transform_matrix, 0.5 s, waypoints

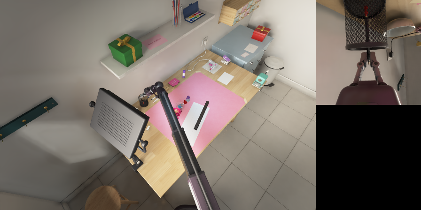R 1034 481 115, -8 81 -59, -100 -9 1, 6. Camera 148 258 1255, 57 6 -82, 3 -100 -5
matrix: 0.049 -0.996 -0.076 1.034 -0.586 -0.090 0.805 0.481 -0.809 0.006 -0.588 0.115; gripper: 0.006

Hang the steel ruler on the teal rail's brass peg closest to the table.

gripper: 0.018
